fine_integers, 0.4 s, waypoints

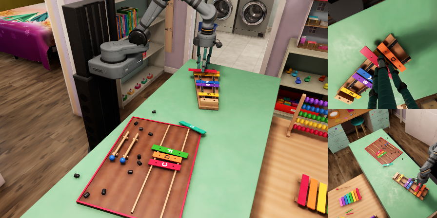R 520 217 80, 1 0 -100, -36 93 -1, 38. Base. Camera 875 -988 665, -36 73 -58, 89 46 2
52027,21665,8021,-5712,30808,-92,3754,0,0,0

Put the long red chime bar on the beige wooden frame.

52033,21555,8061,-5711,30804,-54,3061,66,7432,-5
